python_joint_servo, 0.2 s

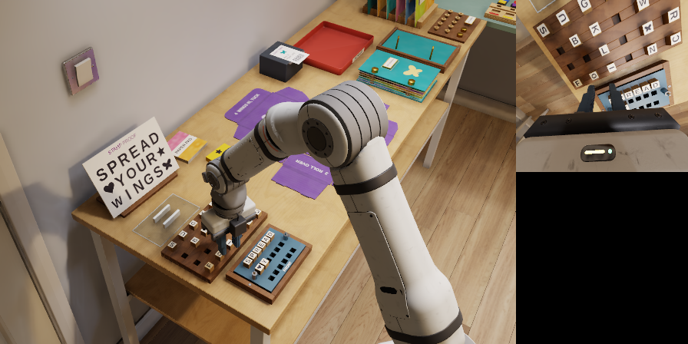R joints 17 33 110 1 37 3, 542 -143 70, 0 0 -100, -35 -94 -1, 27. Torso joints 478. Base. Camera 99 466 993, 38 -63 -68, -84 -54 2
arm.servo_j([0.290, 0.570, 1.921, 0.009, 0.649, 0.061])
arm.gripper.move(0.027)
torso.move(0.478)
base.move(0.000, 0.000, 0.000)

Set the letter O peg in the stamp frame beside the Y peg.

arm.servo_j([0.270, 0.619, 1.870, 0.010, 0.652, -0.208])
